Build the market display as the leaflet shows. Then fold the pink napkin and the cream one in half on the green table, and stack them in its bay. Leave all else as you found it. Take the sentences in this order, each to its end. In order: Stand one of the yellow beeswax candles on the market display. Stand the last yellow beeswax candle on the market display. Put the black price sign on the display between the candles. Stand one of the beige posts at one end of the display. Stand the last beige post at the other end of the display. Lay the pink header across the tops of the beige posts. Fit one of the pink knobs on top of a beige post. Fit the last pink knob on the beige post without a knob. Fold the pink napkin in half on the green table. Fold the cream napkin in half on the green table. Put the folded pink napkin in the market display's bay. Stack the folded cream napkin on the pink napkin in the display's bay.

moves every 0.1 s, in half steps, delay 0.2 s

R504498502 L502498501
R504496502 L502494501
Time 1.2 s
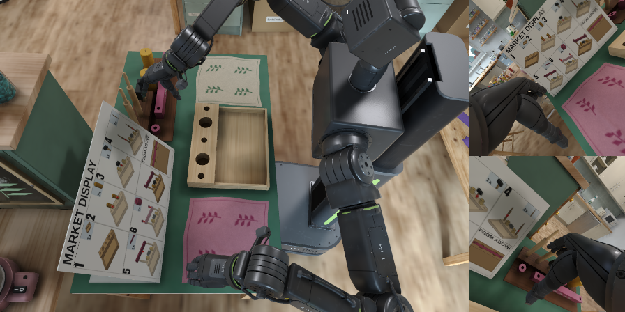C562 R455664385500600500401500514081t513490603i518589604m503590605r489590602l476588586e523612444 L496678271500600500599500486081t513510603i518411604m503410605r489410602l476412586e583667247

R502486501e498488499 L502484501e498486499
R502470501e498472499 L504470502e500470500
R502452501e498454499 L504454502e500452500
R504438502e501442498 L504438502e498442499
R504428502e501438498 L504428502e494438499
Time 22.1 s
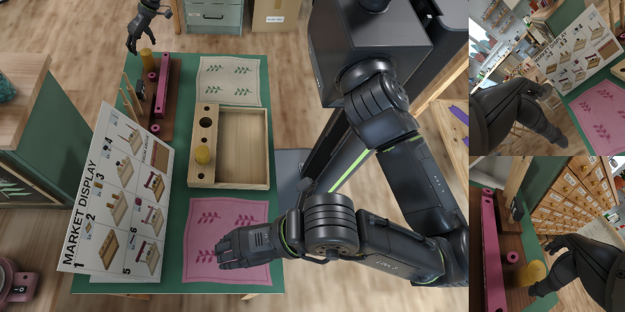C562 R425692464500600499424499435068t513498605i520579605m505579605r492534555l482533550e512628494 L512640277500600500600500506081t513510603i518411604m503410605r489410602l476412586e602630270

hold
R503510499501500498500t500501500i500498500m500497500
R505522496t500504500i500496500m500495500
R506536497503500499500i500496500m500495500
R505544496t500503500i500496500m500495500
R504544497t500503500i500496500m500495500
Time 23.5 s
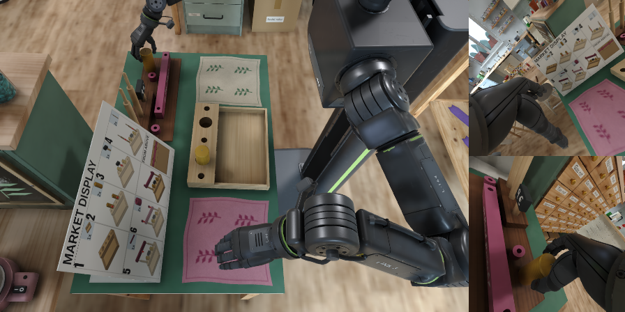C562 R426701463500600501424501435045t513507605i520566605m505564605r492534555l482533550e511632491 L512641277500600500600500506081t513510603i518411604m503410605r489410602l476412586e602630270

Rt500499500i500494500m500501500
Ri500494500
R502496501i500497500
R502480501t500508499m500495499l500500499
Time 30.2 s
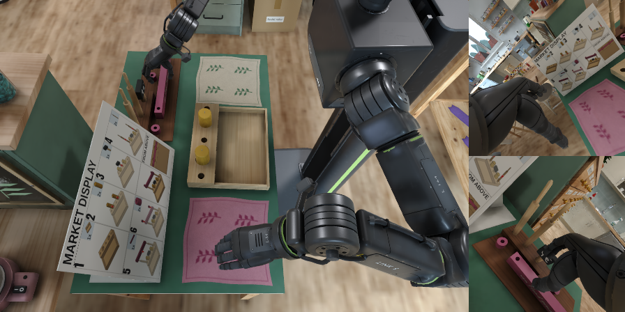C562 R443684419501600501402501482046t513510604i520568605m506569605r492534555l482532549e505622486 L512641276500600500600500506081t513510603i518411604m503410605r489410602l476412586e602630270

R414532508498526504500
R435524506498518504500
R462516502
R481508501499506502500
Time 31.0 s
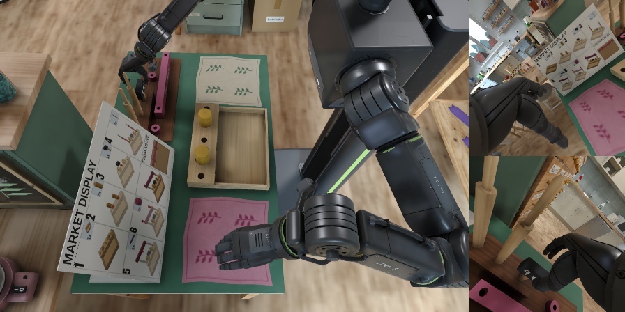C562 R426690420500600499400500500046t513510604i520568605m506569605r492534555l482532550e500627475 L512641276500600500600500506081t513510603i518411604m503410605r489410602l476412586e602630270

R503518499502500501500t500505500i500495500m500495500
R504536497
R504550497t500505500i500495500m500495500
R503552499t500504500i500495500m500495500
R504540502t500504500i500495500m500495500e498516487
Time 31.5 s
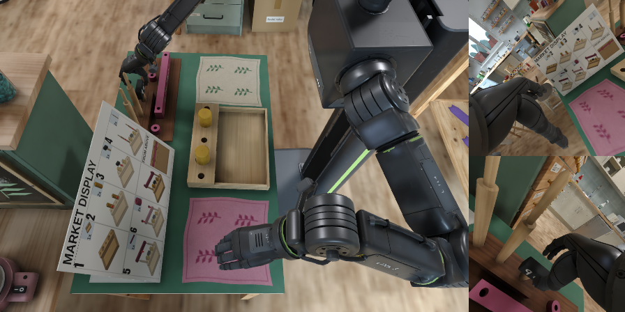C562 R426693420500600500400500500038t513513604i520564605m506564605r492534555l482532550e500629473 L512641276500600500600500506081t513510603i518411604m503410605r489410602l476412586e602630270

Rt500504500i500495500m500495500
Rt500504500i500495500m500495500
R502500501t499504500i500495500m500495500
Rt499504500i500495500m500495500
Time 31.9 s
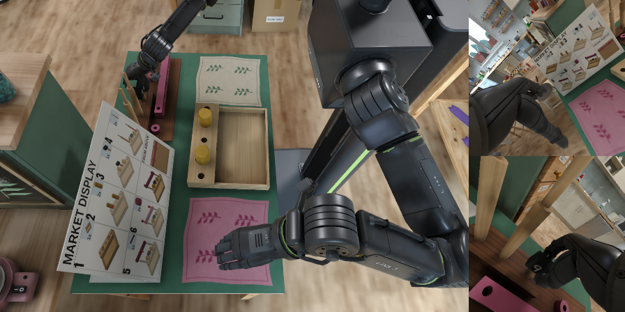C562 R426699420500600500400500500028t513518604i520559605m506559605r492534555l482532550e500631472 L512641276500600500600500506081t513510603i518411604m503410605r489410602l476412586e602630270

Rt500504500i500495500m500495500
Rt500504500i500495500m500495500
Rt500505500i500495500m500495500
Rt500502500i500499500m500499500
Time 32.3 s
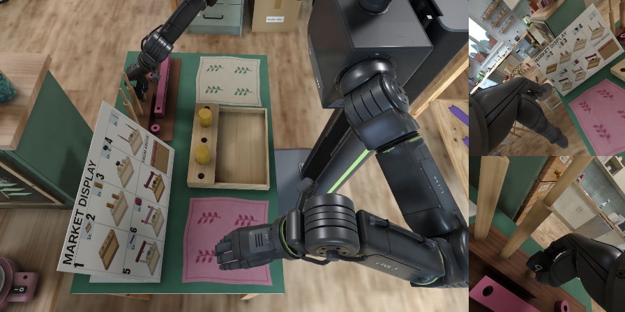C562 R426699420500600500400500500018t512522605i520553605m506553605r492534555l482532550e500631472 L512641276500600500600500506081t513510603i518411604m503410605r489410602l476412586e602630270

Rt501509498i499497499m499497499r500500499l500501500
Rt501514496i499495498m499495497r500500497l501501498
R501496503t502516495i499493497m499493496
R502482501t501516495i499491497m500491496
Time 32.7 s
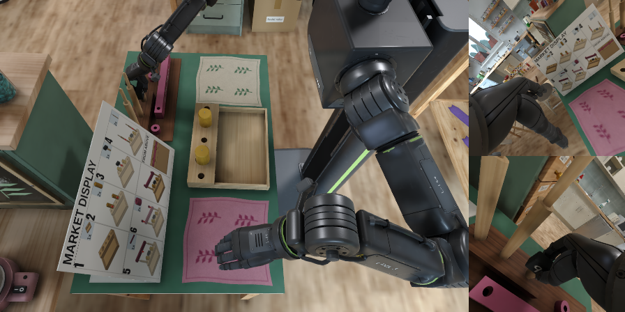C562 R426699420500600500400500500016t513523605i520552606m505552606r492534555l482533549e500631472 L512641276500600500600500506081t513510603i518411604m503410605r489410602l476412586e602630270

R502464501r500500498l500500498
R504444500r500500498l500500498
R512434495m499492497r500500498
R539438474r499500498l500500498
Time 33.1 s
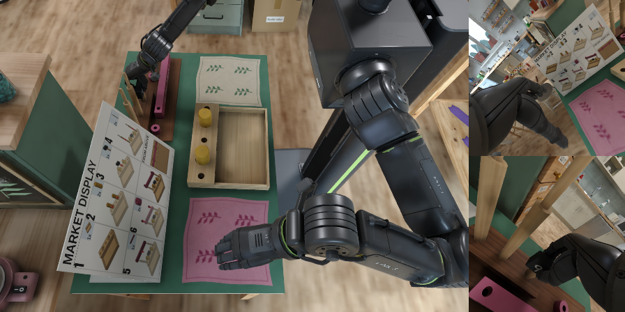C562 R426697419500600500400500500015t512523604i520551605m506551605r492534552l483533547e500629473 L512641276500600500600500506081t513510603i518411604m503410605r489410602l476412586e602630270

R570446452
R597456430t502516495r500500498l500500498e497478501
R610462419501502498500e494482490
R615470415e488482475
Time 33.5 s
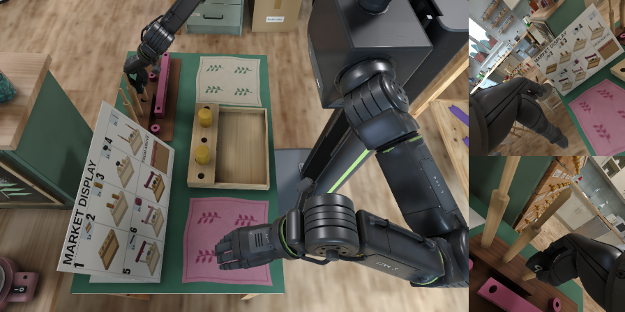C562 R432688415500600500400500500015t512523604i520551605m505551605r491534550l482533545e500625475 L512641276500600500600500506081t513510603i518411604m503410605r489410602l476412586e602630270

R615478415r500501499l500501499e483470464
R607484422e480456453
R597490430e479442447
R588498439500502500500e481440439
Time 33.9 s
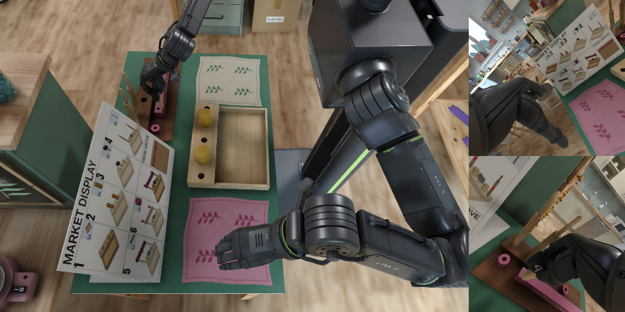C562 R449683402500600500400500501015t512523604i520551605m505551605r492535548l482534543e498621471 L512641276500600500600500506081t513510603i518411604m503410605r489410602l476412586e602630270

R583502445r499501499l500501500e483440431
R577506446e486444426
R576510448e489444424
R574512447e492456418
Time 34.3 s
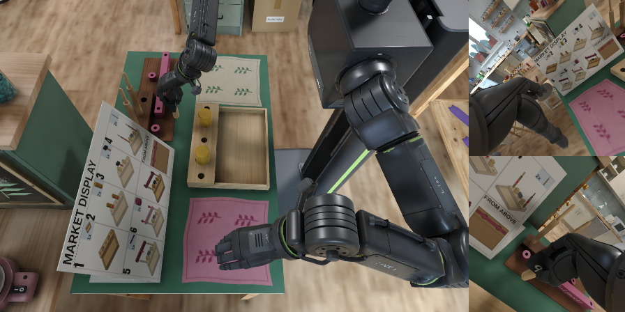C562 R462683392499600500400499501015t512523604i520551605m505551605r491535548l482535543e495612461 L512640276500600500600500506081t513510603i518411604m503410605r489410602l476412586e602629270

R574514447e495472422
R574514447e499472415
R574516449501502498500e501476419
R562512457e505478421
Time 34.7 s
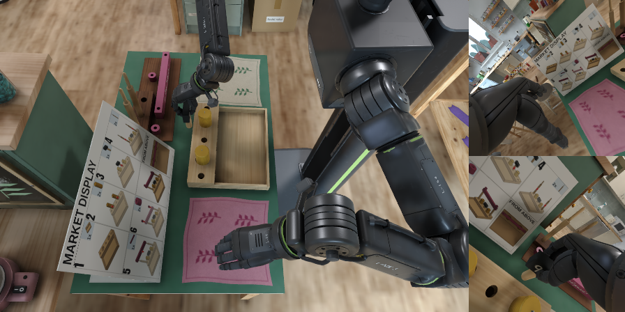C562 R473685383500600501400500502015t512524604i520551605m505551605r491536547l482535543e494606449 L512641276500600500600500506081t513510603i518411604m503410605r489410602l476412586e602630270

R551510464e507476433
R532504479e507480454
R519502490e505484475
hold
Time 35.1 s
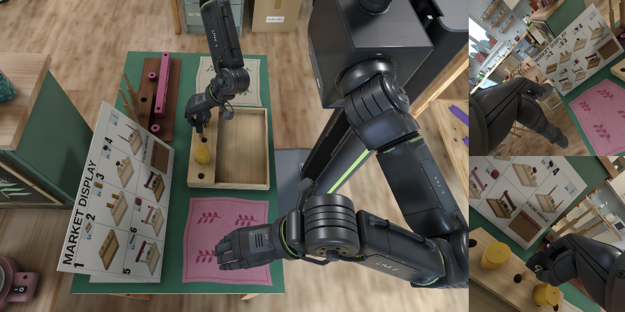C562 R482687376500600501400500502015t512524604i520551605m505551605r491536547l482535543e495603438 L512641276500600500600500506081t513510603i518411604m503410605r489410602l476412586e602630270

hold
hold
hold
R501502503500502504500
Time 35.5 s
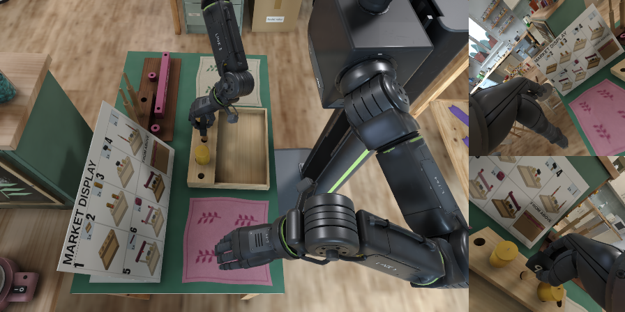C562 R484687375500600501400500502015t512524604i520551605m505551605r491536547l482535543e495602437 L512641276500600500600500506081t513510603i518411604m503410605r489410602l476412586e602630270

R499504502501502507500
R499514502
R499522502
R502534501
R502540501
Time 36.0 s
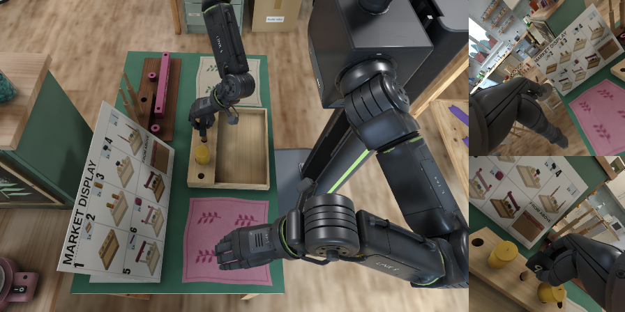C562 R483689375498600501400497503015t512524604i520551605m505551605r491536547l482535543e495603436 L512641276500600500600500506081t513510603i518411604m503410605r489410602l476412586e602630270

R504544502
R504542502
R502534501
R501526503
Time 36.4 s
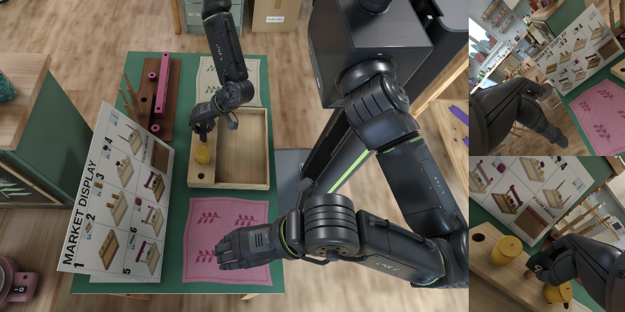C562 R484695375497600501400497503015t512524604i520551605m505551605r491536547l482535543e495608434 L512641276500600500600500506081t513510603i518411604m503410605r489410602l476412586e602630270

hold
hold
hold
hold
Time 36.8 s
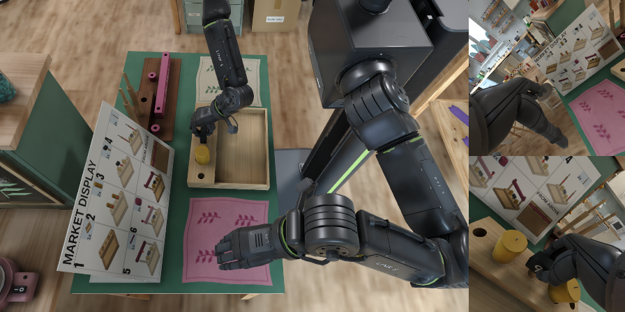C562 R483699375497600501400497503015t512524604i520551605m505551605r491536547l482535543e494611434 L512641276500600500600500506081t513510603i518411604m503410605r489410602l476412586e602630270

Rt501512497i498493498m500494497
R502496501t500504499i499498499m500498499
Rt500499500i500501500m500501500
R502494501t500499500m500501500
R502480501t500499500i501502500m500502500
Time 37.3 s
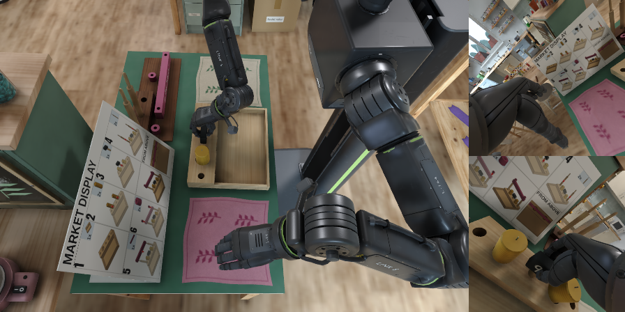C562 R483699375497600501400497503016t512523605i520552605m505552605r491536547l482535543e494611434 L512641276500600500600500506081t513510603i518411604m503410605r489410602l476412586e602630270

R502462505t500498500i500503500m500502500
R497444519488500500500t500495500i500507500m500507500r500499501l500500501
R491436538474500502500t500490500i500512500m500512500r500499504l500500502
R479444564461500501500t500488500i500514500m500514500r500499503l500498504
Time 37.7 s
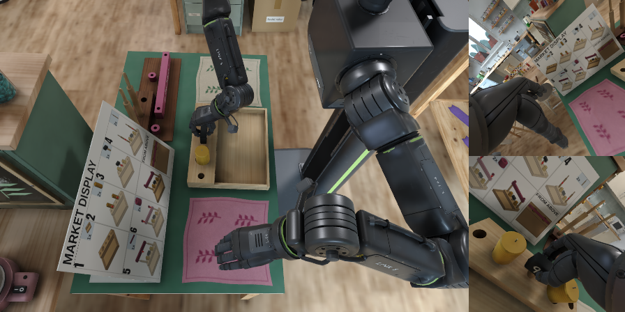C562 R483696375497600501400497503021t512521605i520554605m505554606r491536547l482535543e494608436 L512641276500600500600500506081t513510603i518411604m503410605r489410602l476412586e602630270

R472456589454500500500t500492500r500499506l501497504
R466466604450498500500l501499504
R465470611447498501500l501500503e546528703
R464472608447498501500r500500502e566540700
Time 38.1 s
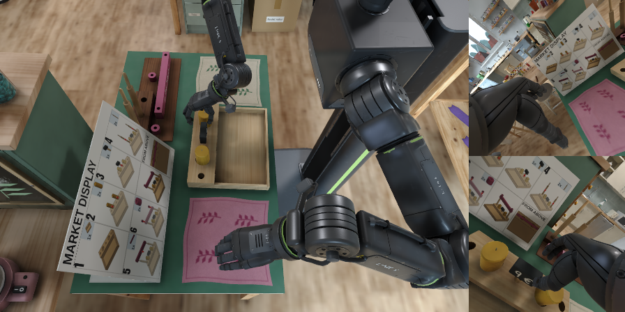C562 R480687384497598482400497504046t512509605i520569605m505568606r491534552l482533547e495605458 L512641276500600500600500506081t513510603i518411604m503410605r489410602l476412586e602630270

R461476604447500501500e581540686
R454478596447500501500
R447482589447500501500
R440486577447500501500
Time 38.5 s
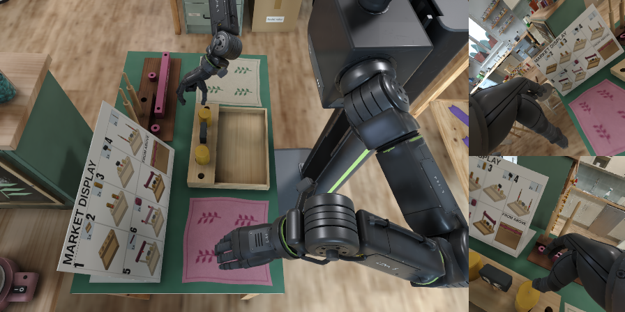C562 R474683399497590456400498504048t512509605i520569605m505569606r491534555l482533549e506611487 L512641277500600500600500506081t513510603i518411604m503410605r489410602l476412586e602630270

R431490567447500501500
R425492554449500502500
R416496545449498502500
R409500532449498502500
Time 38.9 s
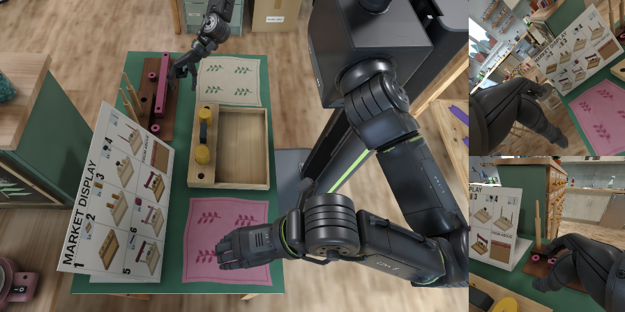C562 R464680410497574433400499504048t512509605i520569605m505569606r491534555l482533550e517618501 L512640276500600500600500506081t513510603i518411604m503410605r489410602l476412586e602630270

R401504523447498501500
R395506513447500501500
R391508507447500501500
R390510501447502501500
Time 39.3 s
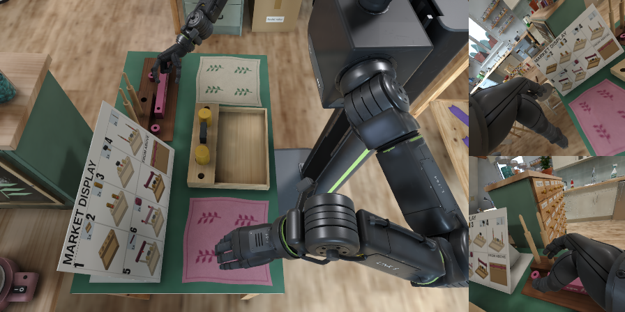C562 R450680414498554416400499502048t512509605i520569605m505569606r491534555l482533550e519631502 L512640276500600500600500506081t513510603i518411604m503410605r489410602l476412586e602630270

R394510499449502502500e480610416
R412510498456504501500
R435508498466504500500
R462504498478502499500
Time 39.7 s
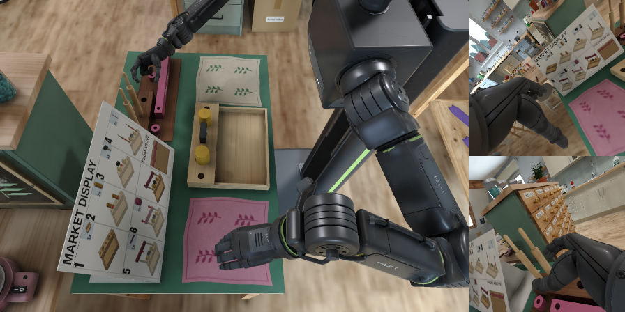C562 R433680414498530404400499502048t512509605i520569605m505569606r491534555l482533550e517647491 L512640277500600500600500506081t513510603i518411604m503410605r489410602l476412586e602630270

R483500498488502500500
hold
hold
R500498500
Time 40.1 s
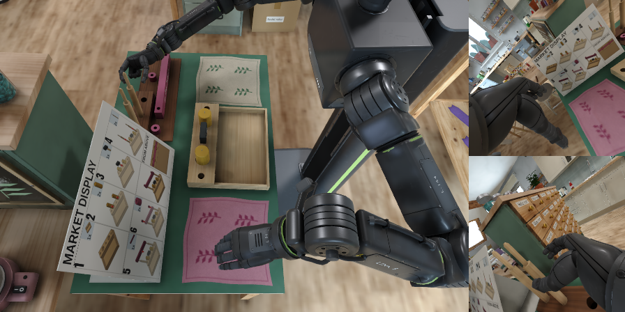C562 R427681414498518402400500502048t512509605i520569605m505569606r491534555l482533550e515651486 L512641276500600500600500506081t513510603i518411604m503410605r489410602l476412586e602630270

hold
R501498498t501502500i500497500m500497500
R503500490t501505500i500495500m500495500
R505500478m500495500
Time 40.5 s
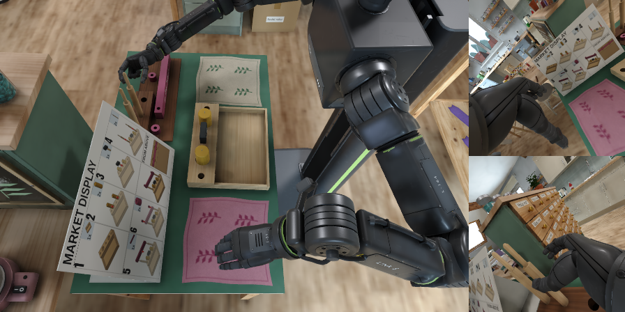C562 R427681414497518402400500503047t512509605i520569605m505569606r491534555l482533550e515651486 L512641276500600500600500506081t513510603i518411604m503410605r489410602l476412586e602630270

R506502464t500505500i500495500m500494500
R503504456t500504500i500495500m500494500
R503506456t500504500i500495500m500494500
R501504462t500504500i500494500m500494500
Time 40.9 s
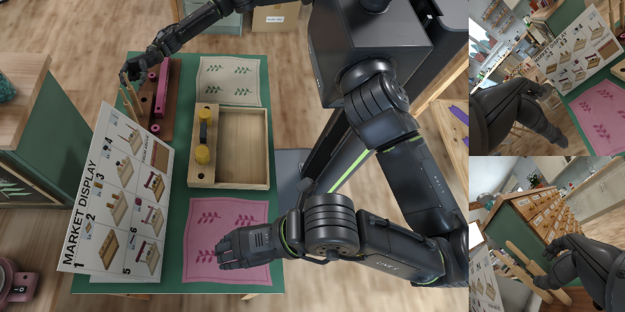C562 R427681409497518402400500503035t513515605i520563605m505562606r491534555l482533550e514652484 L512641276500600500600500506081t513510603i518411604m503410605r489410602l476412586e602630270

R502502476t500505500i500494500m500494500
Rt500505500i500494500m500494500
R502500496t500505500i500494500m500494500
Rt500505500i500494500m500494500
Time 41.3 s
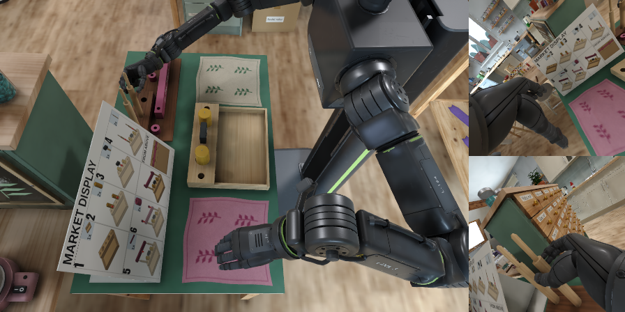C562 R427682404497518402400500503022t513520605i520555606m505554606r491534555l482533550e513653481 L512641276500600500600500506081t513510603i518411604m503410605r489410602l476412586e602630270

Rt500505500i499494500m500494500
Rt499500500i499494500m500499499
Rt500509497i499496498m500495497
Rt501518495i499494497m499492496r500500498l500500498
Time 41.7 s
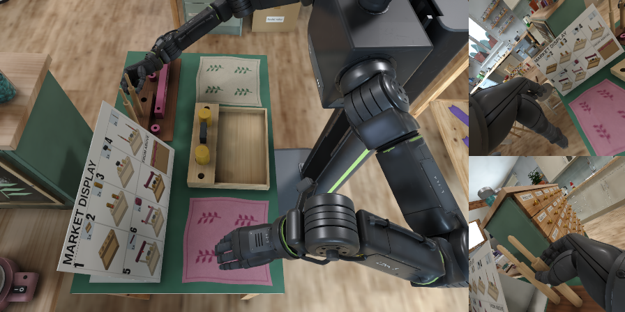C562 R427682404497518402400500503017t513521605i520550606m506551607r491534555l482533550e513653481 L512641276500600500600500506081t513510603i518411604m503410605r489410602l476412586e602630270

Rt502525491i498491496m499490495
R502496501t502523492r500500497
R502482501i498489496m499489495l501500498
R502464501r500500498
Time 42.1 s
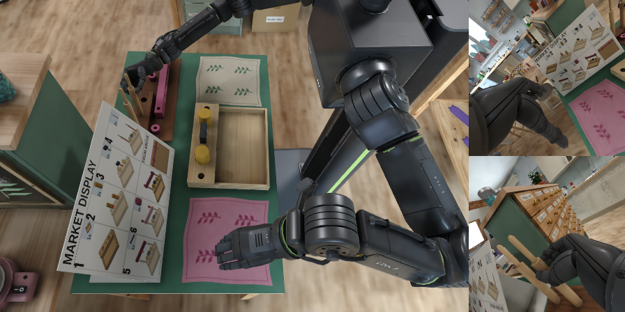C562 R427682404497518402400500503014t513524604i520551606m505550605r491534553l482533548e513653481 L512641276500600500600500506081t513510603i518411604m503410605r489410602l476412586e602630270

R503444504r500500498l501501498
R503426504
R504404502r500500498l500500498
R504382500
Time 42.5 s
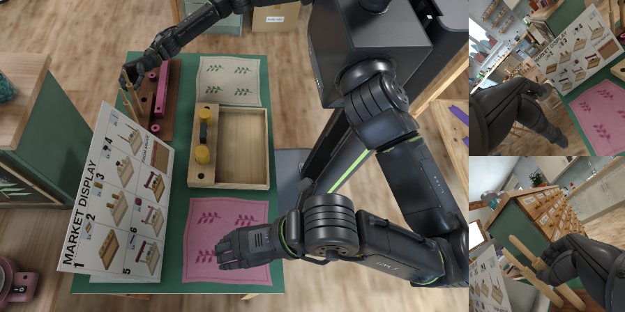C562 R427676404497518402400500503014t513524604i520550606m504550605r491534551l483534546e513650484 L512641276500600500600500506081t513510603i518411604m503410605r489410602l476412586e602630270

R515370490r500501498l500500498
R528370474
R552396451
R573426428r500501498l500501499
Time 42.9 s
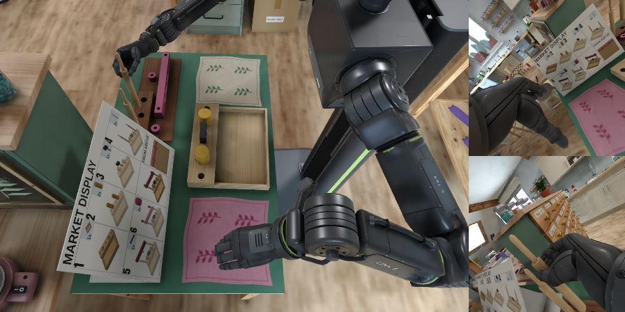C562 R428657402497518402400500503014t513524604i520550606m504550605r492534549l482534544e511637489 L512641276500600500600500506081t513510603i518411604m503410605r489410602l476412586e602630270

R591460409e501516494
R599480399e503546481
R603494395e503564470
R605500396e501566462
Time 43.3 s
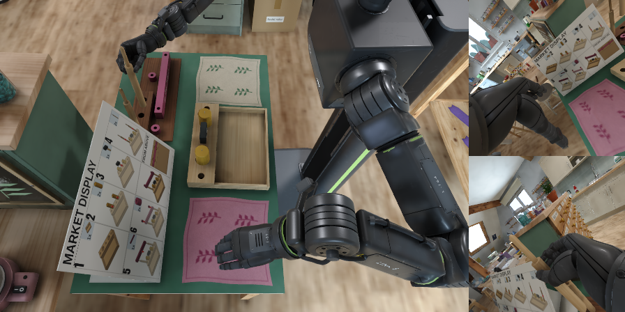C562 R440648390497518402400500503014t513524604i520550606m504550605r492535547l482535543e511636490 L512641276500600500600500506081t513510603i518411604m503410605r489410602l476412586e602630270

R605500396e497564451
R605500396497500501500e495562443
R603498395e493560434
R603500395e491558424
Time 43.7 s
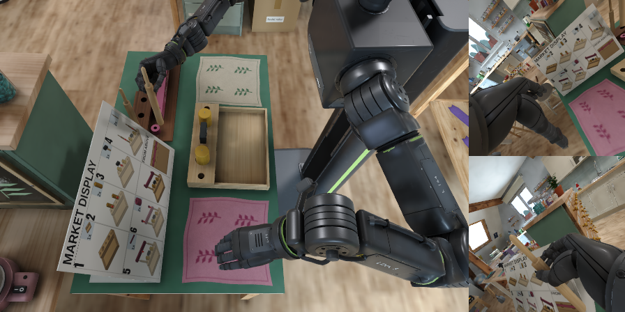C562 R455649374497518402400500503014t513524604i520550606m504550605r492535547l482535543e511645484 L512641276500600500600500506081t513510603i518411604m503410605r489410602l476412586e602630270

R603502395
R602510396
R596532404
R587556416e526572419
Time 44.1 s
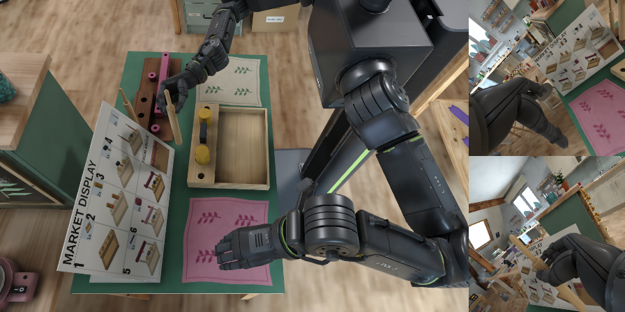C562 R470649357497517402400500503014t513524604i520550606m504550605r492535547l482535543e510655472 L512641276500600500600500506081t513510603i518411604m503410605r489410602l476412586e602630270

R567584436e541574438
R545600459e550570459
R526594478e556566476
R514574492e553556486
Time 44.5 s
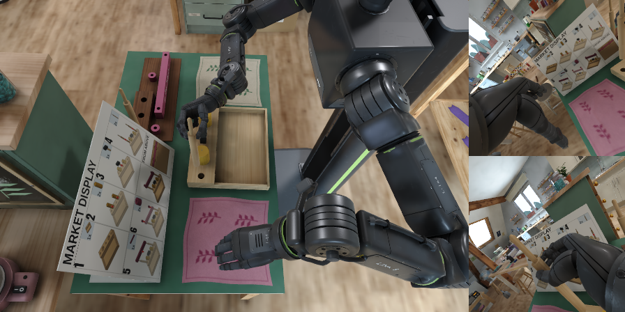C562 R481660345497517402400499503014t513524604i520550606m504550605r492535547l482535543e515666461 L512641276500600500600500506081t513510603i518411604m503410605r489410602l476412586e602630270

R507546499t501521493r500501500e539538492
R504522502
hold
hold
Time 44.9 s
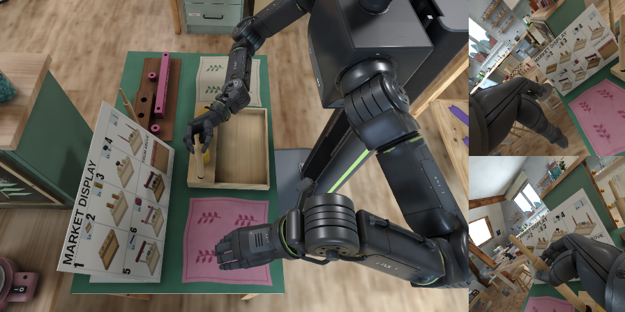C562 R483669344497517402400500503014t512523604i520550605m504550605r492536547l482535543e521673459 L512641276500600500600500506081t513510603i518411604m503410605r489410602l476412586e602630270

hold
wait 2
R500504504498500499500
R496512507
R495522509499500497500
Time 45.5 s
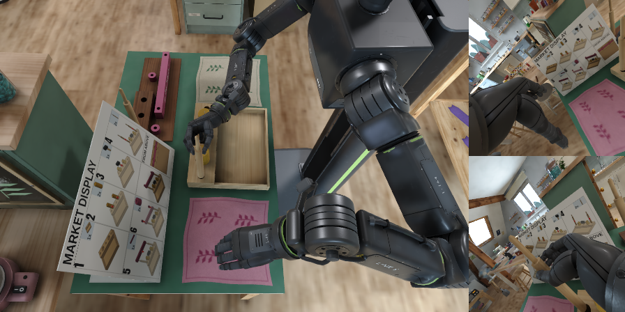C562 R483670344497517402400500503014t512523604i520550605m504550605r492536547l482535543e522673459 L512641276500600500600500506081t513510603i518411604m503410605r489410602l476412586e602630270

R498528508
R499534506
R503538504
R503540504
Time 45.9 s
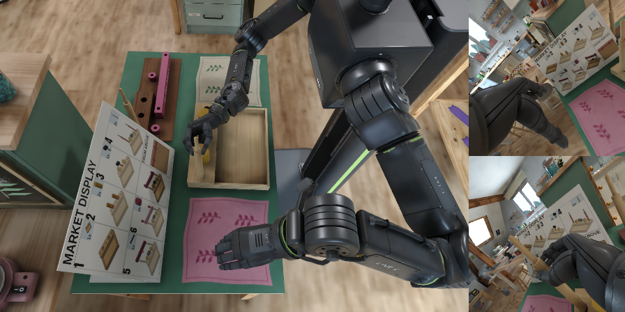C562 R482674345497517401400501503014t512523604i520550605m504550605r492536547l482535543e524675460 L512641276500600500600500506081t513510603i518411604m503410605r489410602l476412586e602630270

R504538502
R501530503m500490496e530520491
R501522503
hold
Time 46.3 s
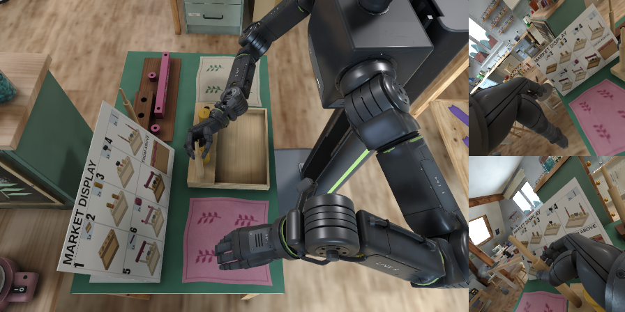C562 R482680345497517401400501503014t512523604i520550605m505550605r492536547l482535543e528678459 L512641276500600500600500506081t513510603i518411604m503410605r489410602l476412586e602630270

R502506501
hold
hold
hold
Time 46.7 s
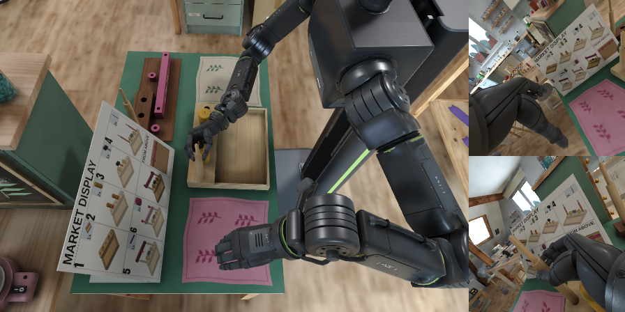C562 R482682345497517401400501503014t512523604i520550605m505550606r492536547l482535543e530679458 L512641276500600500600500506081t513510603i518411604m503410605r489410602l476412586e602629270

Rt501517495i499491497m500492497
R503500504t500506499i500497499m500497499
Rt500499500i500501500m500501500
R501498507t500499500i499502500
R502496522t500499500i499502500m500502500
R501492539t500498500i500502500m500502500
R494486574t500495500i500507500m500507500r500499501l500500501
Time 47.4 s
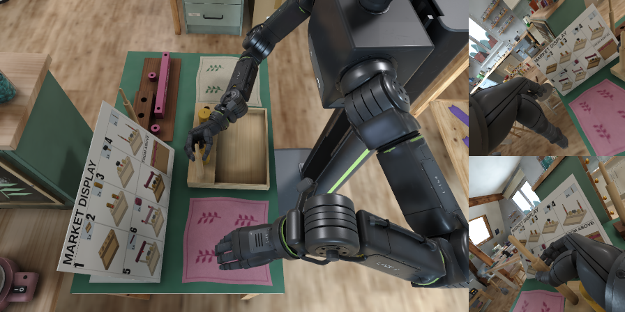C562 R482682346497517401400501503018t512521605i520552606m505552606r492536547l482535543e530679459 L512641276500600500600500506081t513510603i518411604m503410605r489410602l476412586e602629270

R485482603500498500500t500491500i500512500m500512500r500500503l501498502e497468597
R474478627500496500500t500487499i500515499m500516499r500500504l500499503e496452616
R465476638499494502500t500492499r500499503l501498504e496440623
R456476642499494502500t500496500i500506500r500497504l500499505
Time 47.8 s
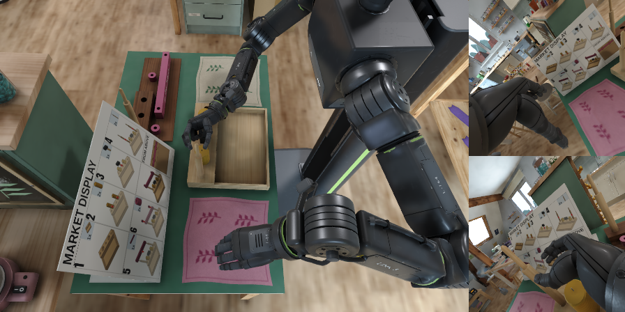C562 R480680359498517402400501503038t512513605i520563606m505563606r492536550l482533545e530675471 L512641276500600500600500506081t513510603i518411604m503410605r489410602l476412586e602630270

R450478641499494502500m500502500r500498503
R437482632500494500500r500499503
R422486622502494501500
R408492602500492500500
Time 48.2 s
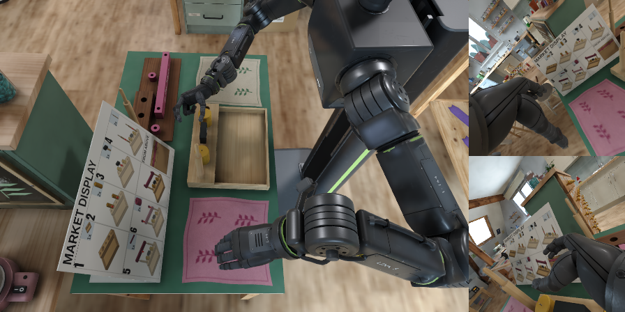C562 R473676380501517401400501499048t512509605i520569605m505570605r492533554l482532549e531665489 L512641276500600500600500506081t513510603i518411604m503410605r489410602l476412586e602630270

R398498583r500500501
R389506560500494500500
R383510543499494502500
R380512528
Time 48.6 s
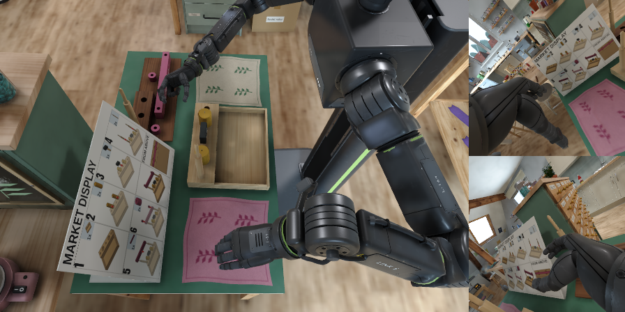C562 R458676394505517402400501496048t512509605i520569605m505570605r492533555l482532550e527657494 L512641276500600500600500506081t513510603i518411604m503410605r489410602l476412586e602630270

R379514518502496501500
R379516513502496501500
R382516511
R404512509502498501500
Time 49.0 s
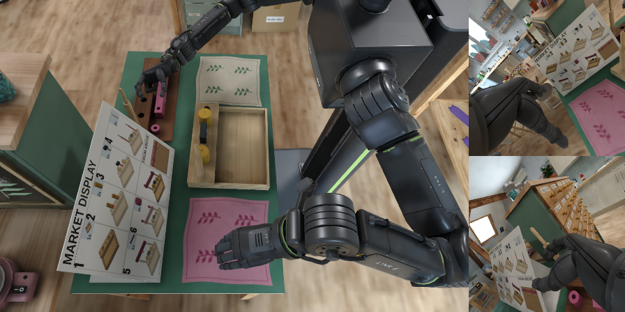C562 R439678397508517402400500492048t512509605i520569605m505570605r492533555l482532550e517653486 L512641276500600500600500506081t513510603i518411604m503410605r489410602l476412586e602630270

R428508506
R459506505
R480502503500500500500
hold
